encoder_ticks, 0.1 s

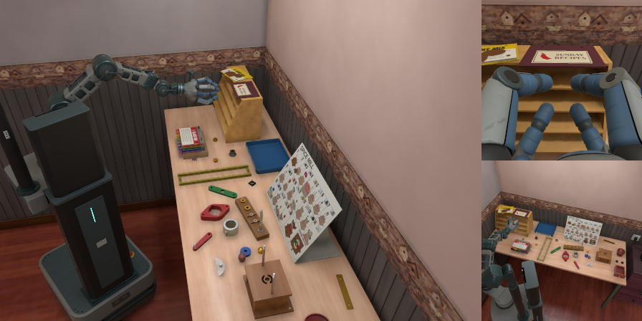R joints 47 61 47 81 15 -27 144, -114 -779 253, -50 -85 -17, -55 47 -69, 39, tips 0 -29 157, 28 0 158, 0 29 157, -28 0 157. Torso joints 582. Base. Camera -1489 356 1184, 57 -55 -61, -69 -73 1
2580,2738,2586,2965,2215,1741,3682,39,0,-29,157,28,0,158,0,29,157,-28,0,157,582,0,0,2048

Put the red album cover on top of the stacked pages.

2590,2727,2609,2943,2219,1723,3686,39,0,-29,157,28,0,158,0,29,157,-29,0,157,582,0,0,2048
